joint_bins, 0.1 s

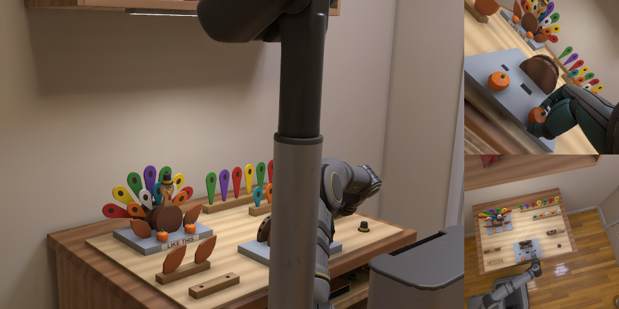R joints 46 42 -27 69 59 66 -86, 400 -431 928, 3 0 -100, 100 -1 3, 16, tips 13 19 105, 12 58 105, 5 37 53. Torso joints 476. Base. Camera -455 576 1464, 75 -62 -23, -63 -77 2

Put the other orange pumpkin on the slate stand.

128 128 128 128 128 128 128 3 128 128 128 128 128 128 128 128 128 128 128 128 128
